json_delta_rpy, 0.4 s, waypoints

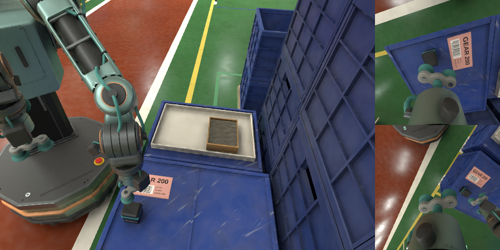R 510 12 760, 0 0 -100, 0 100 0, 40. L 643 164 629, 0 -1 -100, -28 96 -1, 40. Camera 950 86 1137, -58 44 -69, 59 81 3

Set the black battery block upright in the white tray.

{"right": {"position": {"x": 0.4, "y": 0.4, "z": -0.3}}, "left": {"position": {"x": -1.1, "y": 3.4, "z": -51.5}, "rotation": {"roll": 0.0, "pitch": 0.1, "yaw": 0.0}, "grip": 0.00}}
